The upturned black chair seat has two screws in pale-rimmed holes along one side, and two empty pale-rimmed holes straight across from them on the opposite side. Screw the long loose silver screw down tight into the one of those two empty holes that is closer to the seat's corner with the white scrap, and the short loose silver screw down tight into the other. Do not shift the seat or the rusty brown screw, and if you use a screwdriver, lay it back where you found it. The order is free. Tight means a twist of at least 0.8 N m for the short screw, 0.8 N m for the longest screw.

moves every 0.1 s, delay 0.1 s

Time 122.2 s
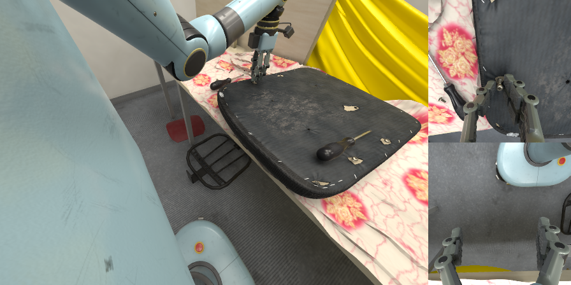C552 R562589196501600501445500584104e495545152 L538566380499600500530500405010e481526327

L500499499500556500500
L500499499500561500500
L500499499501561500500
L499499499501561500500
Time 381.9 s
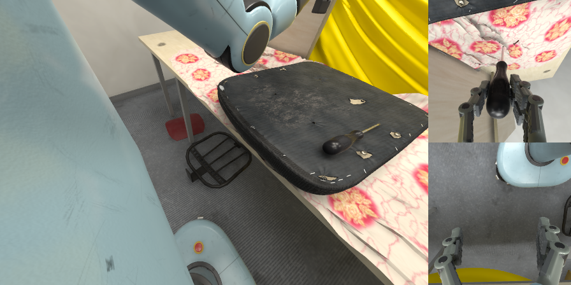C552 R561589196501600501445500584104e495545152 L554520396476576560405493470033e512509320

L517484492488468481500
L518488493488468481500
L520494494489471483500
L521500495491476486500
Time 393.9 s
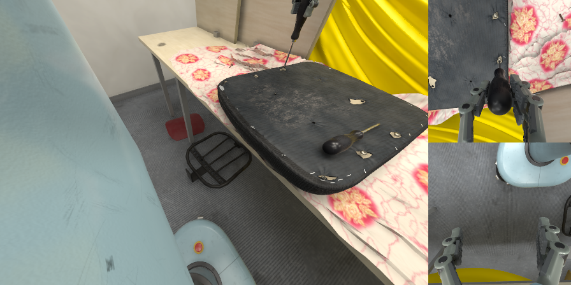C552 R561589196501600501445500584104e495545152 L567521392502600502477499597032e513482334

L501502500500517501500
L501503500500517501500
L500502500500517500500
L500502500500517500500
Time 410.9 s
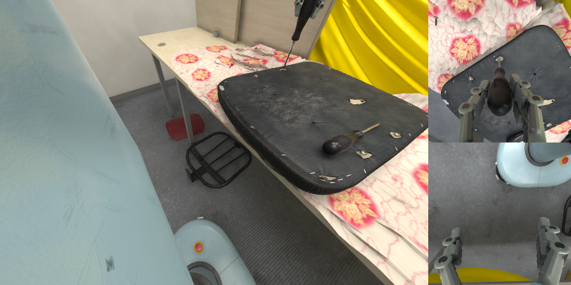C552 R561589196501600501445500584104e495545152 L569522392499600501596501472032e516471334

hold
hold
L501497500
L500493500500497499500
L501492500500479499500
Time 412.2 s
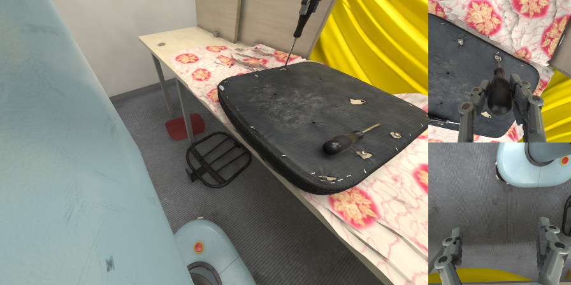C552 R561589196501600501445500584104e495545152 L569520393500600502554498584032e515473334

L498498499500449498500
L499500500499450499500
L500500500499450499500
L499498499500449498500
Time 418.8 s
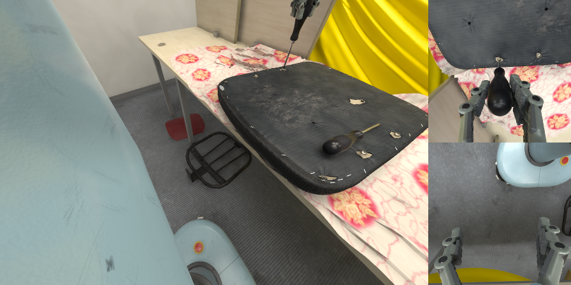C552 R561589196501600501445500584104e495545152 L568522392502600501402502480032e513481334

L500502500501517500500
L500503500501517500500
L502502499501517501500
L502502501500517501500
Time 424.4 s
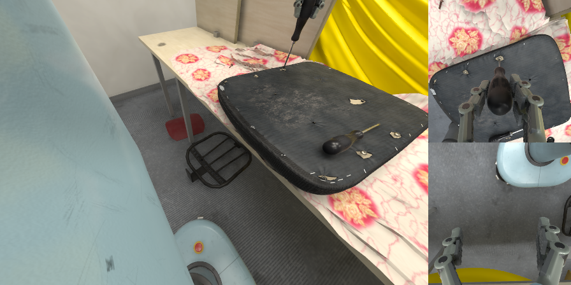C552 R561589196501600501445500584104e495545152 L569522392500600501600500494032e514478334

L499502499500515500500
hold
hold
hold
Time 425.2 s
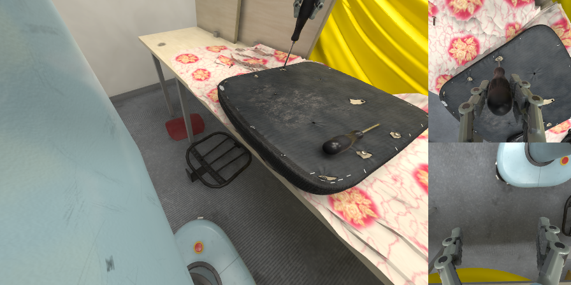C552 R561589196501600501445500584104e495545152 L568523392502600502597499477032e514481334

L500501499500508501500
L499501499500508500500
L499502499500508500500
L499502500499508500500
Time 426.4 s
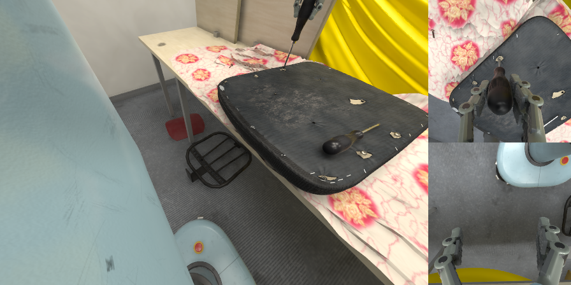C552 R561589196501600501445500584104e495545152 L569523392500600502592501460032e514480333

L498502501499507499500
L500501499500507500500
L501501499500507501500
L501501499500507501500
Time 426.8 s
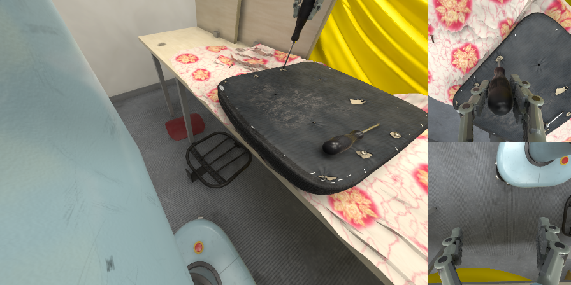C552 R561589196501600501445500584104e495545152 L568523391501600502588500453032e514480334

L500501499500507500500
L500501500500507500500
L500501500500506500500
L499501500500504500500
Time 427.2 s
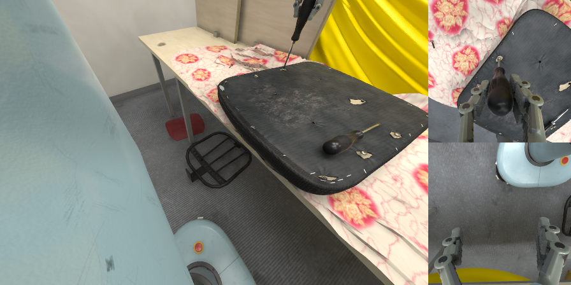C552 R561589196501600501445500584104e495545152 L568523392501600502584500446032e514480334

hold
hold
L500501499
L500499500500500500500
hold
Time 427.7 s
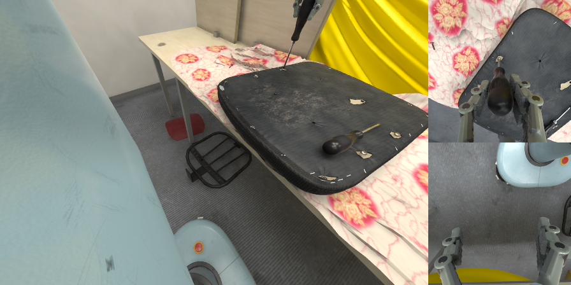C552 R561589196501600501445500584104e495545152 L568523392501600502584500446031e514480334

hold
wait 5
L500500500500501500508
hold
L500500500500497500500
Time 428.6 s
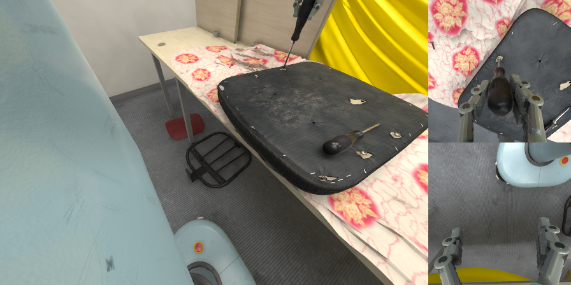C552 R561589196501600501445500584104e495545152 L568523392501600502584500446032e514480334

L500501499500486500500
L501501499500477500500
L500501499500473499500
L500500501499471499500
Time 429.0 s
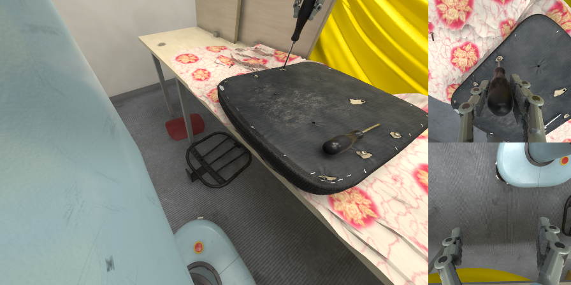C552 R561589196501600501445500584104e495545152 L569523392501600502594500466032e514480333

L499500501499471499500
L499500501499471499500
L501500500500472500500
L501500500500476500500
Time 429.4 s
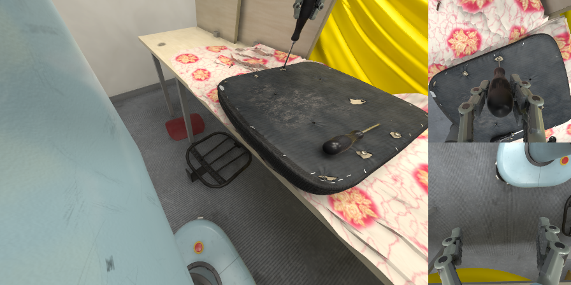C552 R561589196501600501445500584104e495545152 L568523392501600501600499508032e514478334

L501499500500487500500
hold
L500499500500499500500
hold
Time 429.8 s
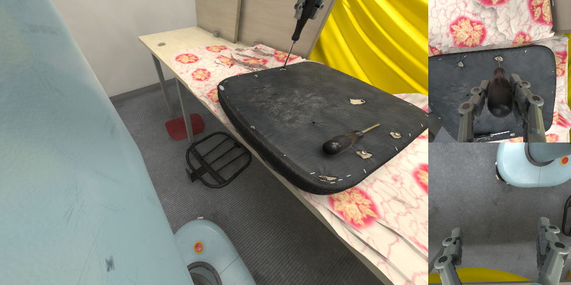C552 R561589196501600501445500584104e495545152 L569523392501600501597499524032e514477334

hold
L498499500500500499490
hold
L500500500500500500500
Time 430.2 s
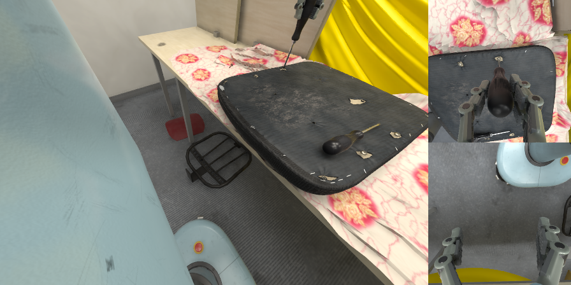C552 R561589196501600501445500584104e495545152 L569523392501600502597498525032e514479334

hold
hold
hold
hold
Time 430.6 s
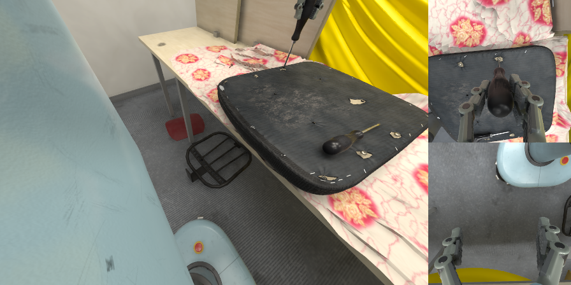C552 R561589196501600501445500584104e495545152 L569523392501600502597499524031e514478334

hold
L500500499500503500500
L500501499500505500500
L500502499500506500500
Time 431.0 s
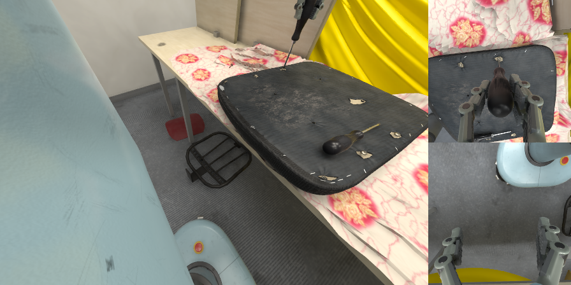C552 R561589196501600501445500584104e495545152 L569523392501600502598499521031e514479334

L500502499500506500500
L500502501499506500500
L500502501499506500500
L500502499500506500500
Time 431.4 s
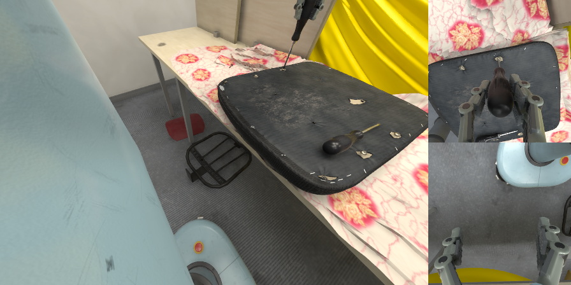C552 R561589196501600501445500584104e495545152 L569523392501600501599499512031e515477334

L500502499500506500500
L500502499500507500500
L500502500500507500500
L500502500500506500500
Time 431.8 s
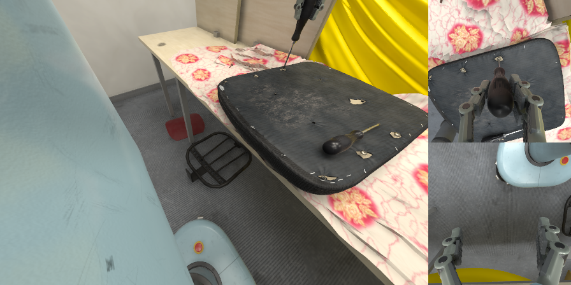C552 R561589196501600501445500584104e495545152 L569523392501600502600499506031e514478334

L500501499500505500500
L500501500500504500500
L500502500500504500500
L500502499500504500500
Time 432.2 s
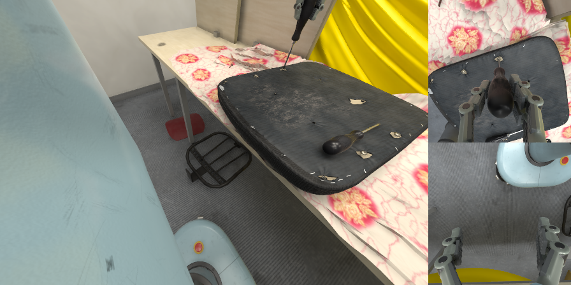C552 R561589196501600501445500584104e495545152 L569523392501600502600499502031e514478334

L500502499500504500500
hold
L499501499500504500500
hold
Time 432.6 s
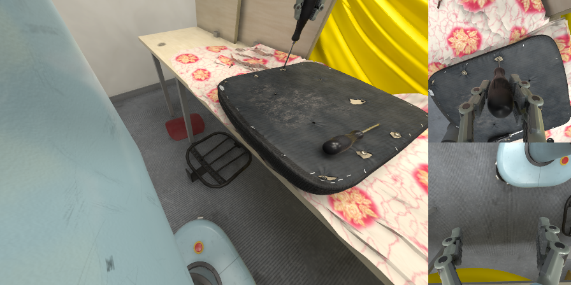C552 R561589196501600501445500584104e495545152 L569523392501600502600499499031e514479334

L500502499500504500500
L500502501499504500500
L500501501499504500500
L499502499500506500500
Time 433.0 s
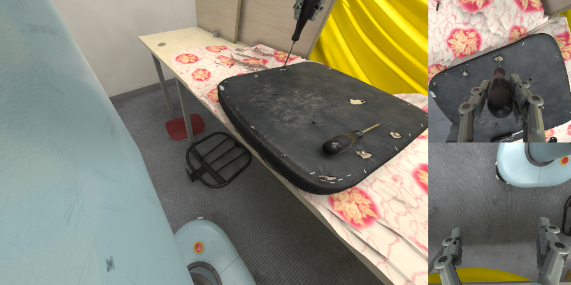C552 R561589196501600501445500584104e495545152 L569524392501600501600499496031e514477334

L499502498501507500500
L499502499500508500500
L499501500499508500500
L499501499500508500500
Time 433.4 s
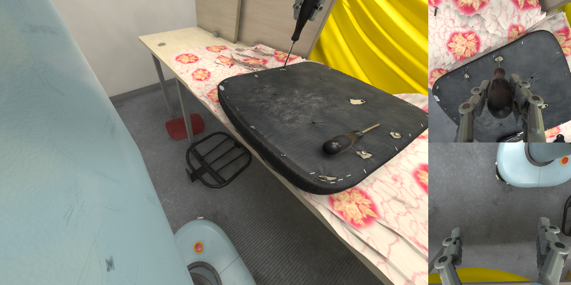C552 R561589196501600501445500584104e495545152 L568524392501600501599499487031e514479334

L499501500500507500500
L501502499500507501500
L501502499500508501500
L499501499500508500500
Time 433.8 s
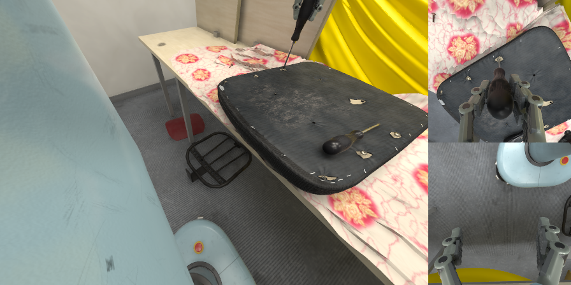C552 R561589196501600501445500584104e495545152 L569524392501600502598499479031e514479334

L499501499500507500500
L499501499500508500500
L501501499500508501500
L501502499
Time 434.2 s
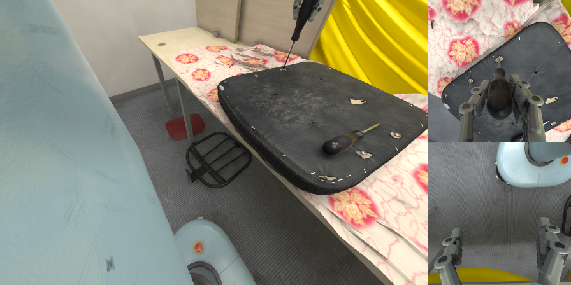C552 R561589196501600501445500584104e495545152 L568524392501600502596499471031e514479334

L500501499500505500500
hold
L500502499500504500500
L500502499500505500500
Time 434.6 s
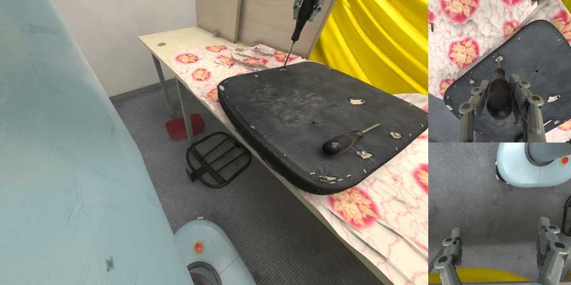C552 R561589196501600501446500584104e495545152 L569524392501600502595500468031e514480334

hold
L500501500499504500500
L499501500499505500500
L500502499500505500500
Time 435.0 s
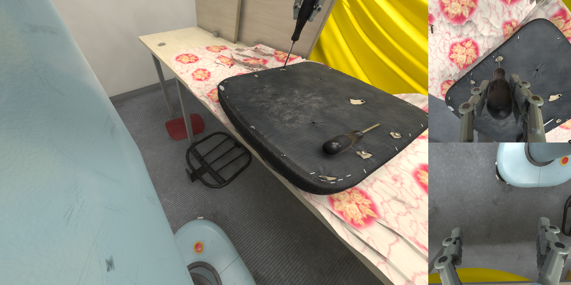C552 R561589196501600501445500584104e495545152 L568524392501600501594500465031e514479334

L500501500500504500500
L501501499500503500500
L501501499500504500500
L499501499500506499500
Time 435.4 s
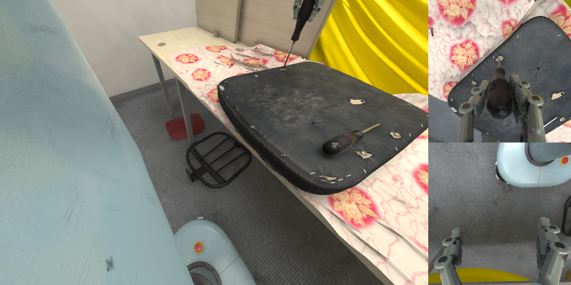C552 R561589196501600501445500584104e495545152 L569524392500600502593500462031e514479334

L499501501499506499500
hold
L500501499500502500500
hold
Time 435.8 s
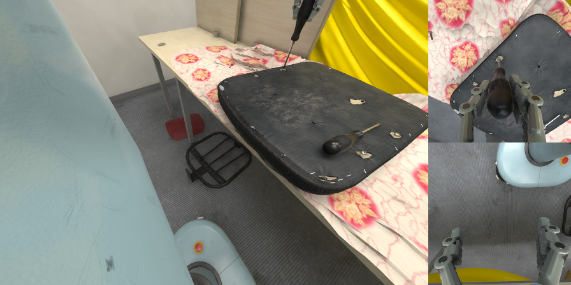C552 R561589196501600501445500584104e495545152 L568524392501600501591500458031e514480334

hold
hold
L500499500500500500500
hold
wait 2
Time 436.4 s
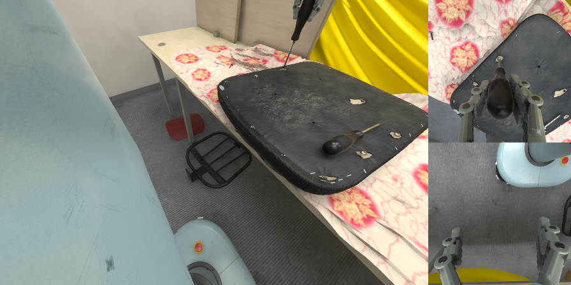C552 R561589196501600501445500584104e495545152 L568524392501600502591500458031e514480334

L500500500500500500507
hold
L500500500500499500500
L499502499500492499500
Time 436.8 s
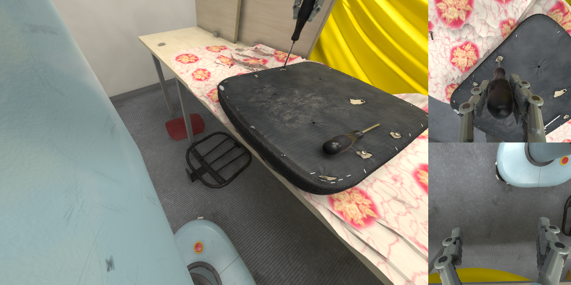C552 R561589196501600501445500584104e495545152 L568524392501600502591500458031e514480334

L500503499500484499500
L500504501499480499500
L500505501499479499500
L499505499500478499500
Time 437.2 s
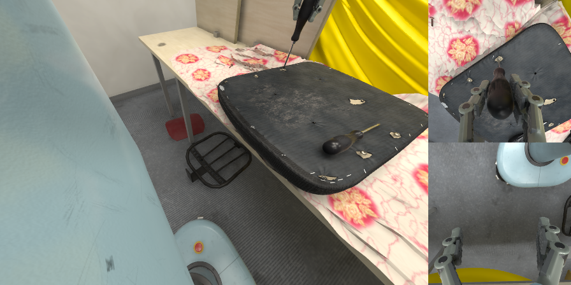C552 R561589196501600501445499584104e495545152 L568524392502600502599498483032e514481334

L500505499500478500500
L501505500499478500500
L500505500499478499500
L499505499500478499500
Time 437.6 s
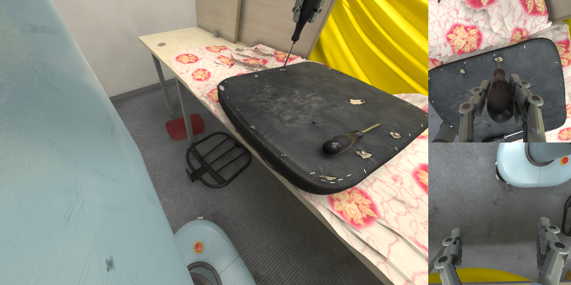C552 R561589196501600501445500584104e495545152 L569525392502600502599498511031e514481334

L500505500500480500500
L500504499500488500500
L499502499
hold
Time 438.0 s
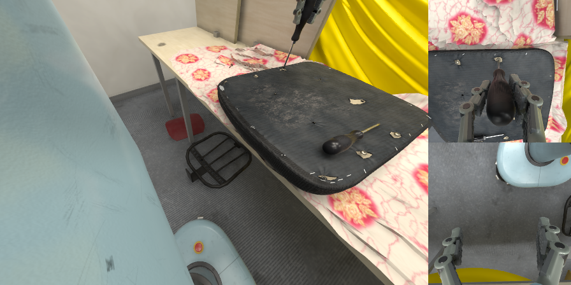C552 R561589196501600501445500584104e495545152 L569526391502600503595497532030e513484333

L499501502499499500500
hold
hold
L499501500500500500490
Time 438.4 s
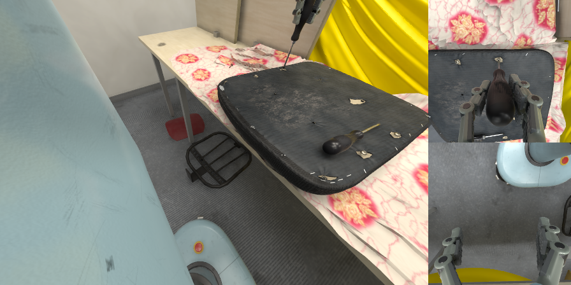C552 R561589196501600501445500584104e495545152 L568526392502600502594497533029e513483334

hold
hold
hold
hold
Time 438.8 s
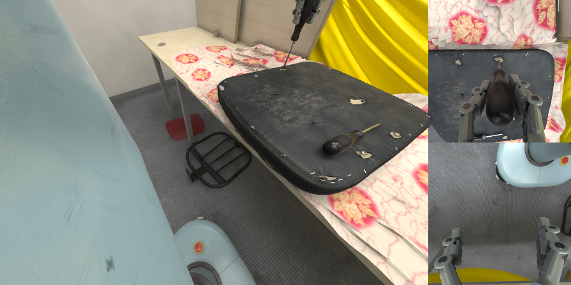C552 R561589196501600501445500584104e495545152 L568526392503600502594497533029e513483334

hold
L500499500
hold
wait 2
L500500500500500500506
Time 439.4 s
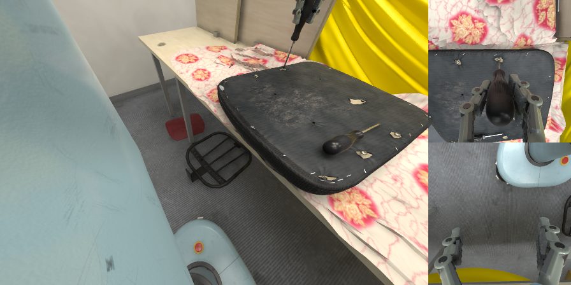C552 R561589196501600501445500584104e495545152 L568526392502600502594497533028e513483334

hold
L500500500500499500500
L500501498501493500500
L500503498501486500500
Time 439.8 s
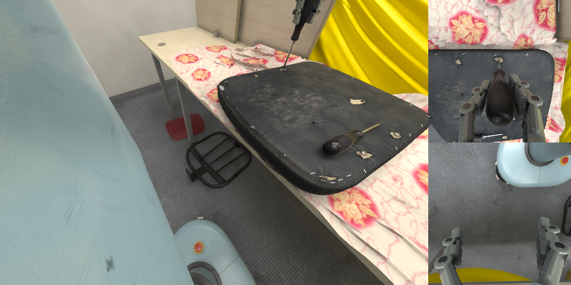C552 R561589196501600501445500584104e495545152 L568526392502600503593497536029e513483333

L501504499500482500500
L499505499499480499500
L499505500499479499500
L499505501499480499500
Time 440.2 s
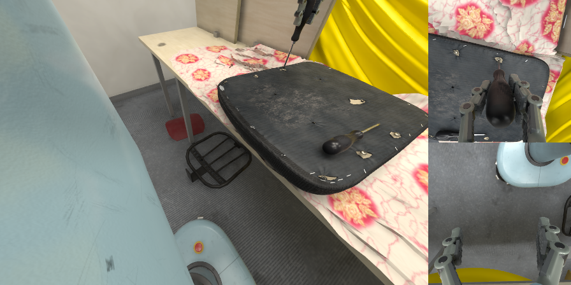C552 R561589196501600501445500584104e495545152 L568527392503600503580496560029e513485333

L500505500499480500500
L500506500499480500500
L500506499500480500500
L499506499500481499500
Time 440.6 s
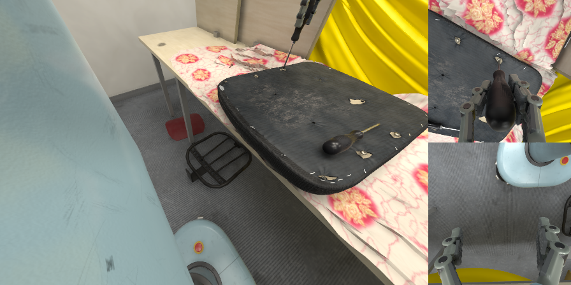C552 R561589196501600501445500584104e495545152 L569528392502600504560496580028e513484333

L500505500499488500500
L499504500499494500500
hold
hold
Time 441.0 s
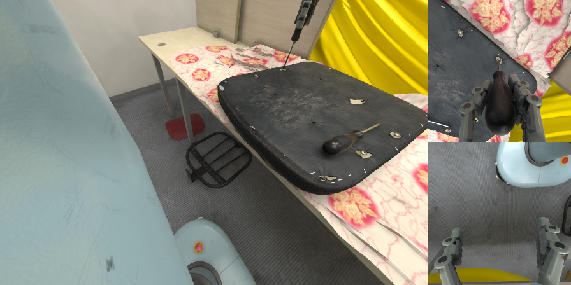C552 R561589196501600501445500584104e495545152 L569528392502600504551496586027e513485333

L499503499500500500490
hold
hold
hold
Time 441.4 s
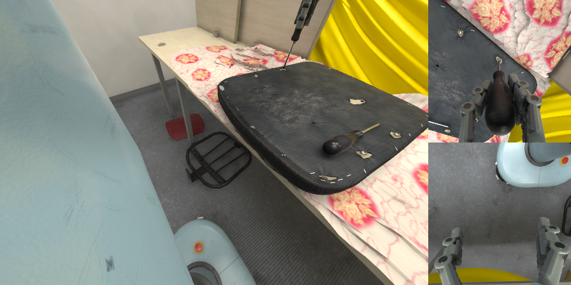C552 R561589196501600501445500584104e495545152 L569528392502600504551495586026e513486333

hold
hold
L500500501
hold
L500500500
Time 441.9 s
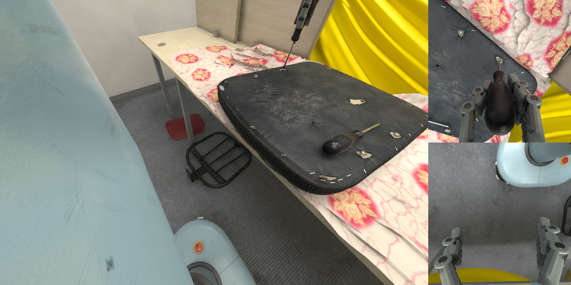C552 R561589196501600501445500584104e495545152 L569528392502600504551496586026e513485333

hold
hold
L500499500
hold
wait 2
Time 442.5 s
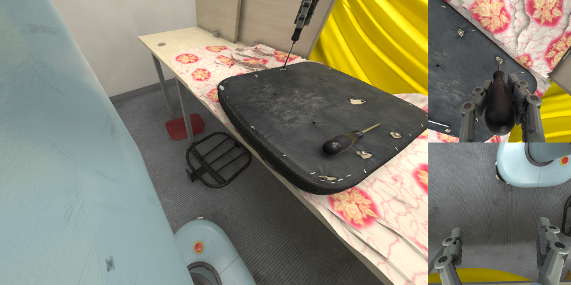C552 R561589196501600501445500584104e495545152 L569528391502600504551496586026e513485333

L500500500500500500506
hold
hold
hold
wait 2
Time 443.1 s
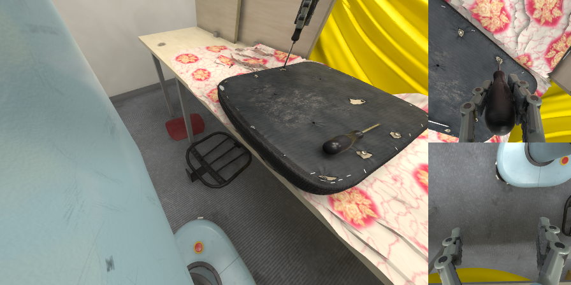C552 R561589196501600501445500584104e495545152 L569528391502600504551496586026e513485333

L500499500500500500490
hold
hold
hold
hold
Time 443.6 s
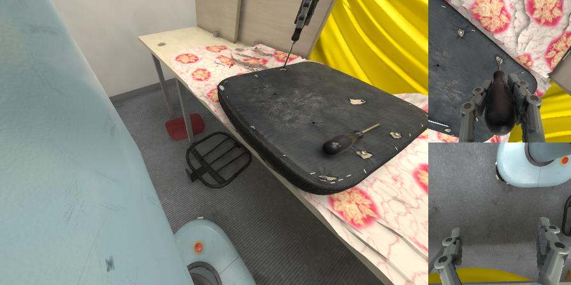C552 R561589196501600501445500584104e495545152 L569528391502600503551496586026e513485333

hold
L499500500500502500500
L499501500500505500500
L499502500500508500500
L501502500500509501500
L501502500500510501500
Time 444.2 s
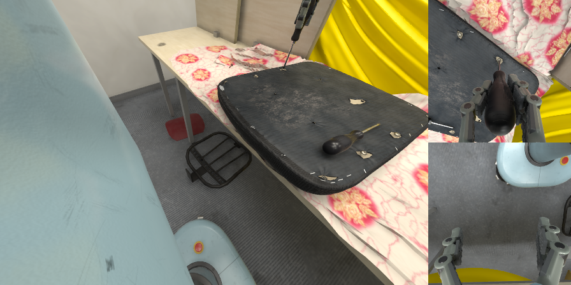C552 R561589196501600501445500584104e495545152 L568528392502600503558496581026e513484333

L499502500500510500500
L499502500500511500500
L499502499501511500500
L500502498501510501500
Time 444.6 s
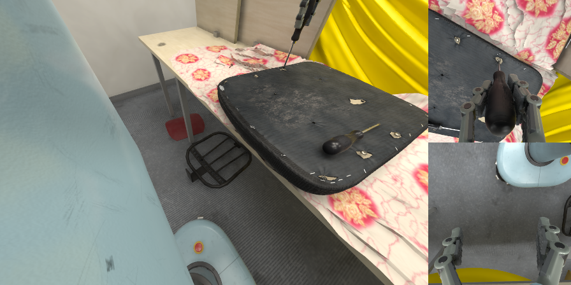C552 R561589196501600501446500584104e495545152 L569528392503600503568496573026e513485333

L500502499500508501500
L500502499500506501500
L500501499500506501500
L499502499500506500500
